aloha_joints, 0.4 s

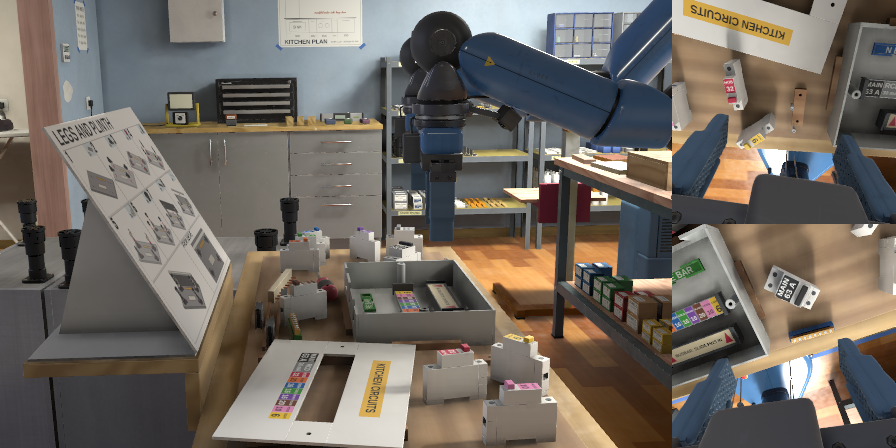R joints 3 33 78 0 -111 1, 619 -240 207, 0 0 -100, -7 -100 0, 92. L joints -2 33 81 0 -113 1, 613 202 217, 0 0 -100, 0 -100 0, 94. Torso joints 830. Base. Camera 679 1156 414, 7 -98 -20, -100 -7 -1
[-0.026, 0.571, 1.405, 0.000, -1.976, 0.026, 1.00, 0.046, 0.581, 1.355, -0.001, -1.938, 0.021, 0.97, 0.830, 0.000, 0.000, 0.000]

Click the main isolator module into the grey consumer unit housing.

[-0.026, 0.570, 1.406, 0.000, -1.976, 0.026, 1.00, 0.072, 0.636, 1.042, 0.001, -1.684, 0.455, 0.63, 0.830, 0.000, 0.000, 0.000]
